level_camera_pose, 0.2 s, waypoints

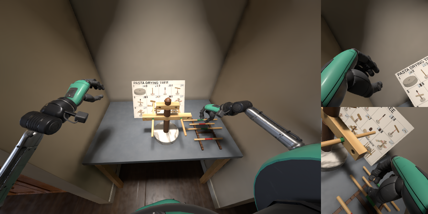R 270 489 437, -11 99 3, -46 -8 89, 13, tips 15 33 124, 23 61 126, 6 61 125, -10 40 66, -22 39 59. L -265 271 400, 20 63 75, -3 77 -63, 20, tips 15 -30 125, 21 -64 125, 4 -64 125, -12 -65 122, -28 -67 109. Base. Head -15 40. Camera 672, 0 67 75, 100 -1 0
R568622359489599503454492589013t500500500i500500500m500500500r500500500l500500500 L434568350520563575497577437020t500500500i500500500m500500500r500500500l500500500 B500500500 E500500

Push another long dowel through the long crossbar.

R574632365493600502469496595013m500499499l500500501 Lt500501500i500499500
